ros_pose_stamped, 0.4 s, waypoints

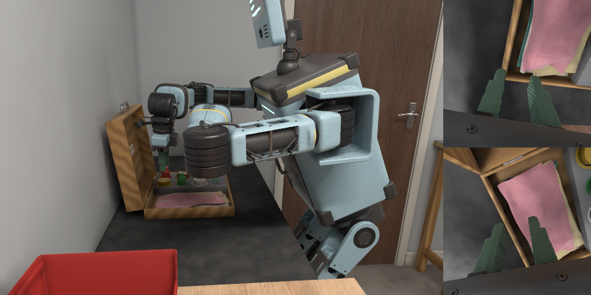R 496 -9 985, 3 -14 -99, -18 -98 13, 28. L 327 24 951, -1 -17 -99, -2 -99 17, 28. Base. Camera 397 985 1332, -9 -96 -28, -100 9 0
right_pose: {position: {x: 0.4957, y: -0.0094, z: 0.9848}, orientation: {x: 0.994, y: -0.087, z: 0.021, w: 0.069}}
right_gripper: {position: 0.0282}
left_pose: {position: {x: 0.3266, y: 0.0237, z: 0.9509}, orientation: {x: 0.997, y: -0.009, z: -0.005, w: 0.083}}
left_gripper: {position: 0.0280}
base: {forward: 0.0000, left: 0.0000, turn_left: 0.000}

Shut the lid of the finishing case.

right_pose: {position: {x: 0.4867, y: -0.0562, z: 1.0850}, orientation: {x: 0.952, y: -0.298, z: 0.069, w: 0.010}}
left_pose: {position: {x: 0.3337, y: 0.0649, z: 0.9585}, orientation: {x: 0.998, y: -0.012, z: -0.004, w: 0.059}}
base: {forward: -0.0001, left: -0.0001, turn_left: 0.000}
